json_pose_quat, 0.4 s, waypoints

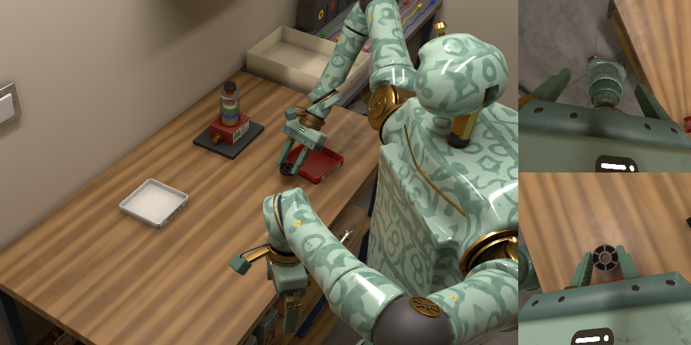R 223 -466 59, 49 31 -81, 54 -84 0, 41. L 399 101 237, 0 0 -100, 0 -100 0, 110. Base. Camera 628 762 1118, -20 -74 -64, -97 22 4
{"right": {"position": [0.223, -0.466, 0.059], "rotation": [0.085, -0.914, -0.268, -0.294], "gripper": 0.041}, "left": {"position": [0.399, 0.101, 0.237], "rotation": [0.000, -1.000, 0.000, 0.001], "gripper": 0.110}, "base": [0.000, 0.000, 0.000]}

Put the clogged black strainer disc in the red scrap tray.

{"right": {"position": [0.148, -0.510, 0.062], "rotation": [0.102, -0.897, -0.320, -0.289], "gripper": 0.029}}
